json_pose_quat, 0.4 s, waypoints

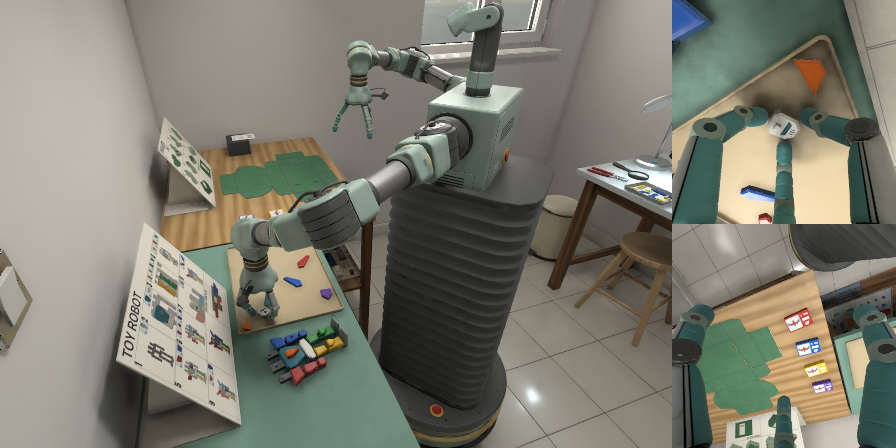R 441 -101 310, 0 0 -100, 0 100 0, 142, tips 0 -82 147, 71 41 147, -71 41 147. L 340 550 21, 0 0 -100, 63 77 0, 38, tips 0 27 147, 24 -14 146, -24 -13 146. Base. Camera -230 1049 748, 47 -70 -54, -83 -55 -1
{"right": {"position": [0.441, -0.101, 0.310], "rotation": [0.002, -0.001, -1.000, 0.000], "gripper": 0.142, "thumb": [0.000, -0.082, 0.147], "index": [0.071, 0.041, 0.147], "middle": [-0.071, 0.041, 0.147]}, "left": {"position": [0.340, 0.550, 0.021], "rotation": [0.001, 0.337, 0.942, 0.000], "gripper": 0.038, "thumb": [0.000, 0.027, 0.147], "index": [0.024, -0.014, 0.146], "middle": [-0.024, -0.013, 0.146]}, "base": [0.000, 0.000, 0.000]}

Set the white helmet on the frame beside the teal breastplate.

{"right": {"position": [0.441, -0.102, 0.310], "rotation": [0.001, -0.001, -1.000, 0.000]}, "left": {"position": [0.340, 0.550, 0.019], "rotation": [0.002, 0.334, 0.943, 0.000], "gripper": 0.029, "thumb": [0.000, 0.022, 0.147], "index": [0.020, -0.012, 0.146], "middle": [-0.020, -0.011, 0.146]}}
